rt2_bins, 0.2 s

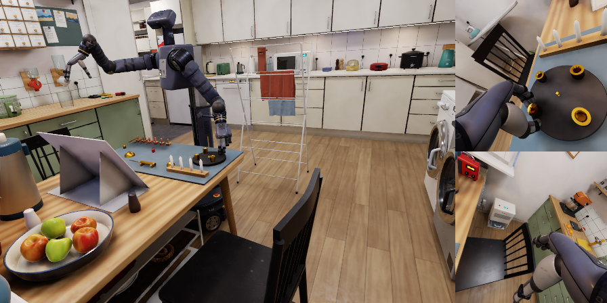R 607 -59 1188, 0 0 -100, 100 0 0, 96, tips 15 -12 123, 21 106 124, 4 106 125, -13 107 122, -28 104 102. L 98 643 800, 2 -2 -100, -37 -93 1, 32, tips 15 -24 124, 24 -71 126, 6 -71 125, -10 -41 62, -22 -40 56. Base. Camera 719 1753 1270, -48 -80 -35, -84 53 -7

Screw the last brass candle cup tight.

0 128 128 128 128 128 128 0 128 128 128 128 128 128 128 128 128 128 128 128 128 128 128 128 128 129 130 128 217 171 128 128 128 128 128 128 128 128 128 128 128 129 128 128 130 128 128 128
